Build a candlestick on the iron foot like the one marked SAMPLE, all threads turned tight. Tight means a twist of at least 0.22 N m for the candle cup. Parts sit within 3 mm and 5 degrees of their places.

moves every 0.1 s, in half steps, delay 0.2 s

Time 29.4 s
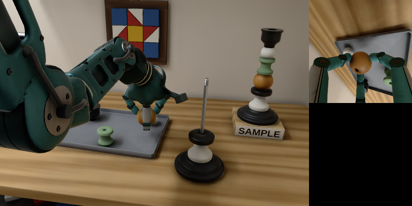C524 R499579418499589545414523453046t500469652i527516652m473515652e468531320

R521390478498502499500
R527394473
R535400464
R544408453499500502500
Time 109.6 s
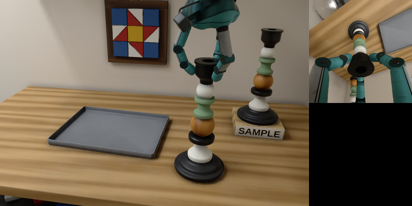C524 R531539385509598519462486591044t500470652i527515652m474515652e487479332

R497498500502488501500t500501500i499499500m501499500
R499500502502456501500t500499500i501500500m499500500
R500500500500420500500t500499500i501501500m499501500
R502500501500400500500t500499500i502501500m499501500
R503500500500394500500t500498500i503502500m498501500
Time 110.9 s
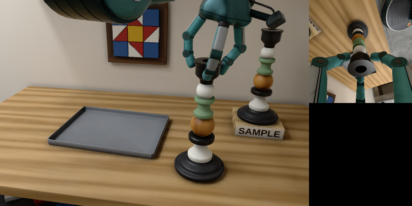C524 R530539385480598506413485454053t500465652i530517652m470517652e491497321

R498500499500494500500
hold
hold
Rt500503499i499499500m501500500
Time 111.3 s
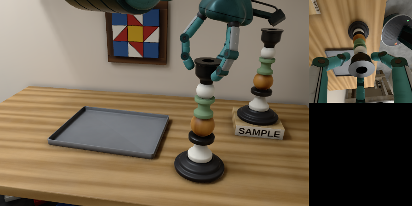C524 R531539385479598500432485428053t500465653i530518652m470517652e493495321

Rt500506499i496498500m504498500
Rt500505500
Ri496498500m504498500
Rt500502499i496498499m503498499
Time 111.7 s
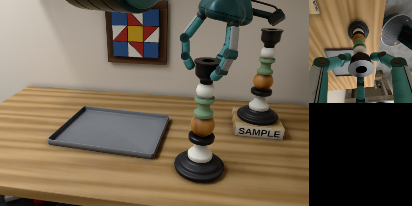C524 R531539385479598500432485428048t500469652i529517652m472516652e493495321

Rt500506497i491495497m508495497
R500500500500502500500t500511496i486492495m513493495
R498500499500536500500
R500500497500578500500
R498500496500604500500i488493495
R497498497500610500500
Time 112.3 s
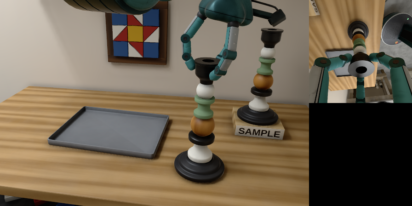C524 R531539385479598501426485435044t500470652i527515652m474515652e492496320

R497500497500612500500
R496500499500610500500
R496498499499610502500
R494498501499610502500
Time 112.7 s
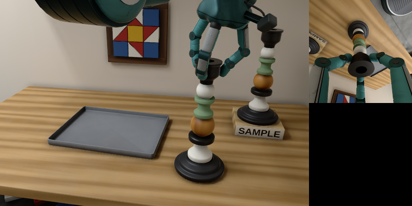C524 R531539385486598516401485504044t500470652i527515652m474515652e488498322

R494500501500602500500
R493498502500594500500
R496498502500576500500
R497498500499542502500
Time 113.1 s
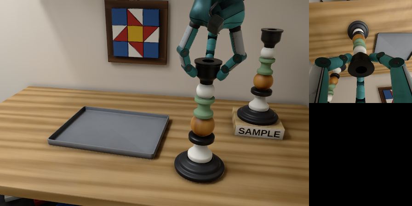C524 R531539385501598521433485572044t500470652i527515652m474515652e486490328

hold
R499498502502502501500
hold
hold
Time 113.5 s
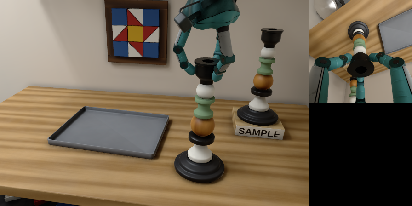C524 R530539385508598519462486591044t500470652i526515652m474515652e488479332

R497498500500496500500t500506498i493495497m507495497
R499498502500488500500t500501500i499499500m501499500
R499500502500456500500t500499500i501500500m499500500
R500500500500422500500t500499500i501501500m499501500
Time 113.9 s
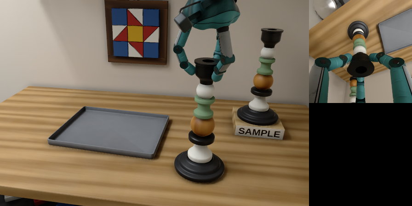C524 R530539385508598519461485591044t500470652i527515652m474515652e488480331

R500500500500400500500t500499500i502501500m498501500
R503500500500394500500t500499500i502501500
R504502501500390500500m499501500
R504502501500390500500t500500499m499500500
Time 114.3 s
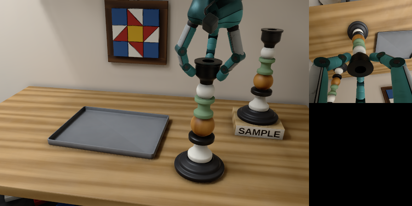C524 R530539385498598521424485563049t500467653i528516652m471517652e486491327

R504500501501392498500
R502500501503392500500
R502500501502392501500t500499500i501500500
R502500501500394500500m499500500
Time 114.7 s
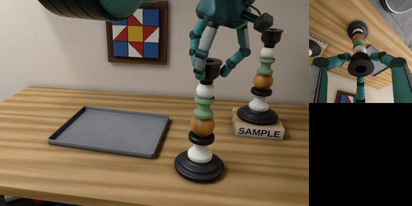C524 R530539385484598513402485491051t500466652i529517652m471517652e488498322

R503498503501426498500t500499501
R502500501501468498500
hold
R498500499500500500500
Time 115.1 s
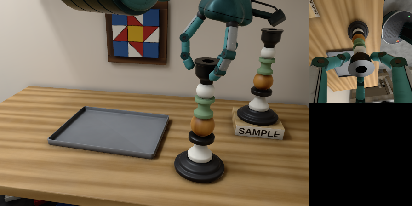C524 R531539385479598500430485430052t500465652i530517652m470517652e493496321

hold
Rt500502500i499499500m501499500
Rt500505500i496498500m504498500
Rt500505500
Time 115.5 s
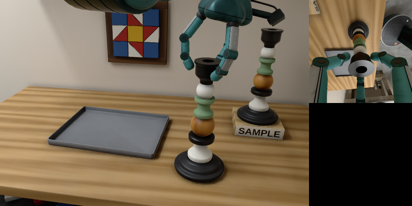C524 R531539385479598500432485428053t500465653i530517652m470517652e493495321

Rt500501500i499499500m501499500
Rt500503498i495497498m504497498
Rt500508497i490494496m510494496
R500500500500502500500t500511496i486492495m513492495
R500498497500536500500
R498498496500578500500
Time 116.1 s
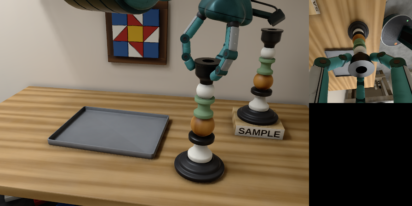C524 R531539385479598500432485428046t500469652i528516652m473516652e493496321

R498498496500604500500
R497498497500610500500
R497498497500610500500
R494498498500610500500
